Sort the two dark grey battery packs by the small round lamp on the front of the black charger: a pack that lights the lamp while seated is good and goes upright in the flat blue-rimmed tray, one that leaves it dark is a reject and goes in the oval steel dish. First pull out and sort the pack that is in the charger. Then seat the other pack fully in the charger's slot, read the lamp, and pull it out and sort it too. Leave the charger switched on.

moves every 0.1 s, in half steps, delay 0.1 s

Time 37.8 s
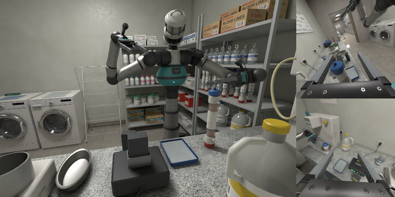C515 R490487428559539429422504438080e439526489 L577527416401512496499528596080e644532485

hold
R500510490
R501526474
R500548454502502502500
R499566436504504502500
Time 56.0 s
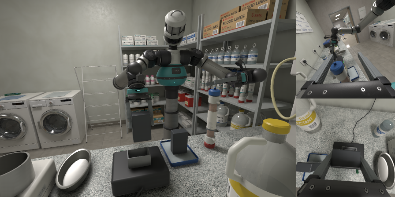C515 R495559368512584447402501480070e458528455 L577527416401512496499528596080e644532485

R547518596
R555526591500500502500
R560534583
R568542573
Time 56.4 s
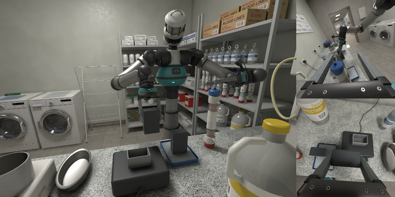C515 R506564388511584447402500480070e452531464 L577527416401512496499528596080e644532485

R575548558
R578554544
R577554528
R573548512
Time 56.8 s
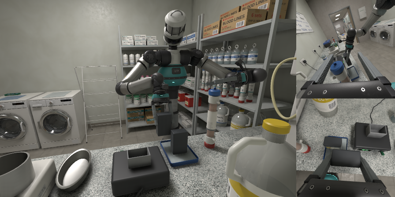C515 R522575400511584447402500480070e458540466 L577527416401512496499528596080e644532485

R554536503
R536522498
R516510499
hold
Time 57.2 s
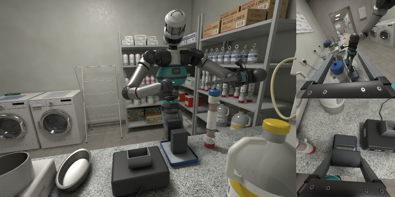C515 R533582401511584447402500480070e468548465 L577527416401513496499528596080e644532485

hold
R500498500
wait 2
R502516502502500500500
R504534502
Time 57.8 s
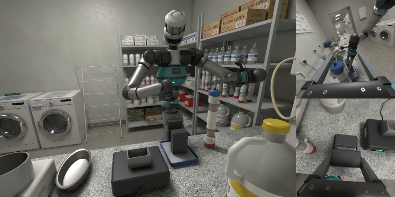C515 R533583401511584447402500480070e469548465 L577527416401512495499528596080e644532485

R504538502
R502532500500500500510
R500518502
hold
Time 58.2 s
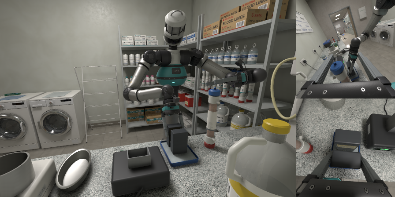C515 R533590401511585448402500480079e470550467 L577527416401512496499528596080e644532485

R498502502
R498502500502500500500
hold
hold
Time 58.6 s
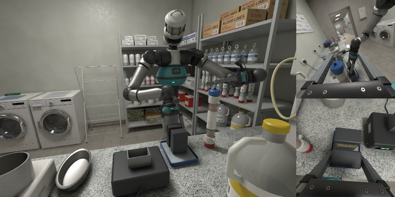C515 R533591401511585449402501480080e470550467 L577527416401512496499528596080e644532485

hold
R498486508
R497470518
R495454528
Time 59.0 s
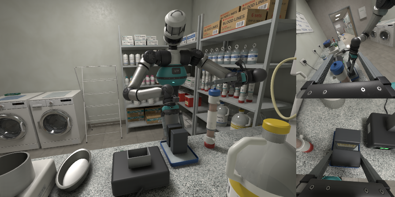C515 R533588402511585449402501480080e469550467 L577527416401512496499528596080e644532485

R494442536
R492434538
R492430538e485478485
R493432530e482464469
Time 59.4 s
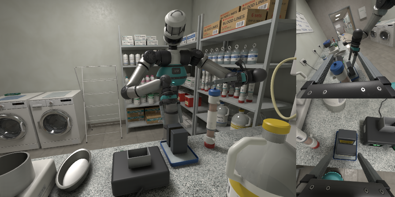C515 R531575410511585448402501480080e466547467 L577527416401512496499528596080e644532485

R495438520e484456461
R496452510e490462466
R500468504e497474476
R500484500
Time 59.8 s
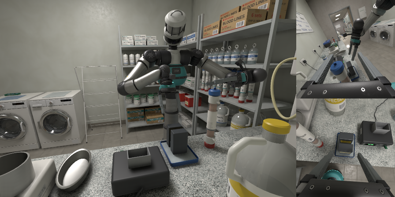C515 R530563414511585448402501480080e463539460 L577527416401512496499528596080e644532485

hold
R500500500
hold
hold
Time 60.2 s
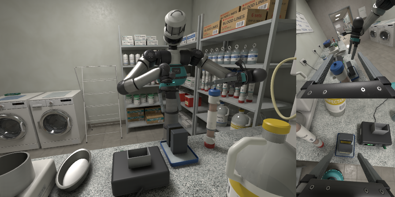C515 R530562414511585449402501480080e463538458 L577527416401512496499528596080e644532485

hold
hold
hold
hold
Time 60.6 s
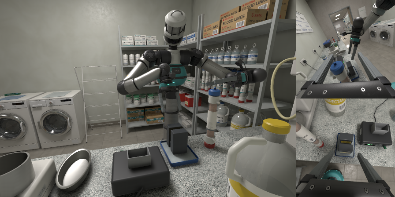C515 R530562414511585449402501480080e463538458 L577527416401512496499528596080e644532485

hold
hold
hold
hold
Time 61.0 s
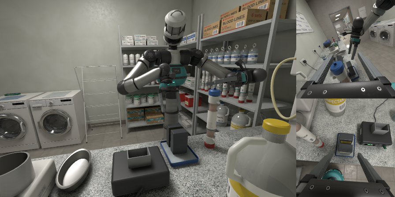C515 R530562414511585449402501480080e463538458 L577527416401512496499528596080e644532485

done
